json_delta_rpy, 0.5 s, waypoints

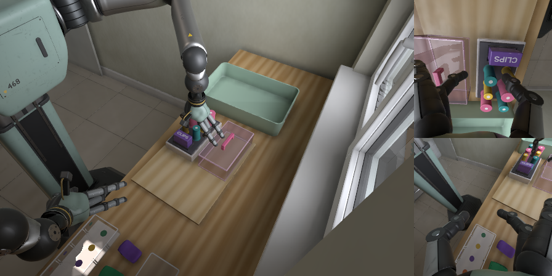R 424 -159 253, -38 68 -63, 87 49 1, 52, tips 0 -35 145, 23 103 129, 0 34 146, -23 101 131. L 532 265 151, 0 1 -100, -99 11 0, 64, tips 0 45 145, 23 -101 131, 0 -36 147, -23 -102 130. Base. Camera 859 -334 923, -27 58 -77, 88 47 4

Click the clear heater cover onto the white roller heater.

{"right": {"position": {"x": 0.0, "y": 0.1, "z": -0.1}, "rotation": {"roll": -0.1, "pitch": 0.0, "yaw": -0.2}, "grip": 0.42, "thumb": {"thumb_x": 0.0, "thumb_y": -0.9, "thumb_z": 0.0}, "index": {"index_x": 0.0, "index_y": 0.9, "index_z": 0.1}, "middle": {"middle_x": 0.0, "middle_y": 0.2, "middle_z": 0.1}, "ring": {"ring_x": 0.0, "ring_y": 2.2, "ring_z": -1.5}}, "left": {"position": {"x": 75.4, "y": 28.5, "z": 0.0}, "rotation": {"roll": 0.0, "pitch": -0.1, "yaw": 0.0}, "grip": 0.31, "thumb": {"thumb_x": 0.0, "thumb_y": -14.5, "thumb_z": 0.0}, "index": {"index_x": 0.0, "index_y": -0.8, "index_z": -0.6}, "middle": {"middle_x": 0.0, "middle_y": 10.3, "middle_z": 0.1}, "ring": {"ring_x": 0.0, "ring_y": 0.2, "ring_z": 0.5}}, "base": {"forward": -0.3, "left": 0.3, "turn_left": 0.0}}
